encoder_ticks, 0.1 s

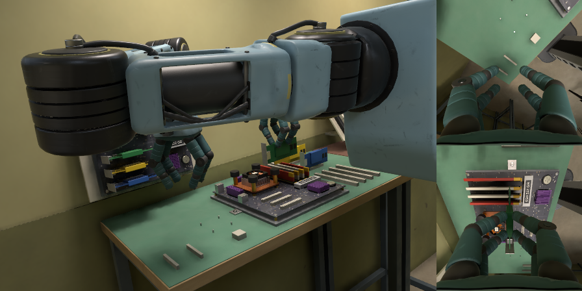R joints 99 24 -93 100 -82 89 75, 436 -36 143, 1 -1 -100, -100 0 -1, 5, tips 19 -10 130, 19 11 131, -19 11 131, -19 -10 131. L joints 98 85 -88 133 -83 97 -93, 346 300 151, 0 0 -100, -79 -62 0, 33, tips 19 24 131, 19 -24 131, -19 -24 131, -19 24 131. Torso joints 688. Base. Camera -227 592 350, 82 -54 -22, -57 -82 -11
3176,2324,984,3187,1112,3062,2905,5,19,-10,130,19,11,131,-19,11,131,-19,-10,131,3161,3011,1045,3560,1103,3148,987,33,19,24,131,19,-24,131,-19,-24,131,-19,24,131,688,0,0,2048

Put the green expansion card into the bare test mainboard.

3154,2213,976,3173,1096,3032,3001,0,19,18,112,19,-29,98,-19,-29,99,-19,29,100,3161,3011,1045,3560,1103,3147,987,33,19,25,131,19,-24,131,-19,-24,131,-19,24,131,688,0,0,2048
